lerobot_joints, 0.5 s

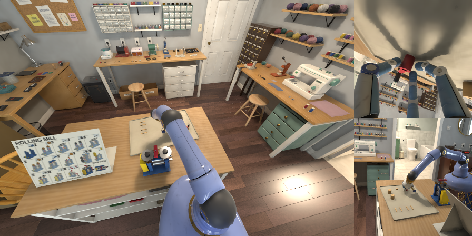R joints -18 68 0 63 -44 68 38, 633 13 33, 3 -66 -75, 100 6 -1, 27, tips 0 -37 146, 12 7 146, -12 7 146. Torso joints 578. Base. Camera 20 137 784, 69 -12 -72, -17 -98 0
{"j1.pos": -17.6, "j2.pos": 68.4, "j3.pos": 0.0, "j4.pos": 63.2, "j5.pos": -43.6, "j6.pos": 68.3, "j7.pos": 38.0, "grip.pos": 19, "thumb_x.pos": 0.0, "thumb_y.pos": -37.3, "thumb_z.pos": 146.5, "index_x.pos": 11.7, "index_y.pos": 7.0, "index_z.pos": 146.4, "middle_x.pos": -11.6, "middle_y.pos": 6.6, "middle_z.pos": 146.4, "t1.pos": 578.1, "forward.pos": 0.0, "left.pos": 0.0, "turn_left.pos": 0.0}

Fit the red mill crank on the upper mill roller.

{"j1.pos": -17.4, "j2.pos": 68.3, "j3.pos": -0.3, "j4.pos": 64.3, "j5.pos": -43.8, "j6.pos": 67.2, "j7.pos": 38.4, "grip.pos": 15, "thumb_x.pos": 0.0, "thumb_y.pos": -32.2, "thumb_z.pos": 146.5, "index_x.pos": 7.7, "index_y.pos": 5.0, "index_z.pos": 146.4, "middle_x.pos": -7.6, "middle_y.pos": 4.6, "middle_z.pos": 146.4, "t1.pos": 578.1, "forward.pos": 0.0, "left.pos": 0.0, "turn_left.pos": 0.0}
